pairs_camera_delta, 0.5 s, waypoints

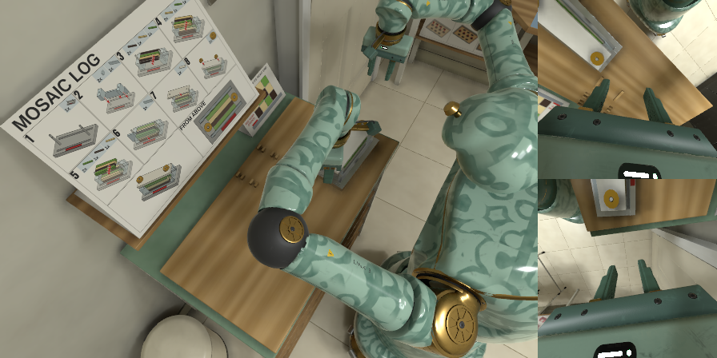R 299 -288 1020, 7 48 87, -89 -37 28, 37. L 141 -30 895, 6 49 87, -12 87 -48, 60. Base. Camera 972, -7 -49 -87

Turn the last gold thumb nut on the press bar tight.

R: position x=+0 y=+0 z=+0 rotation rx=+0.1 ry=+0.0 rz=+0.0 | L: position x=+0 y=+2 z=+3 rotation rx=-0.3 ry=+0.0 rz=-0.1 | base forward=+0 left=+0 turn_left=+0.0
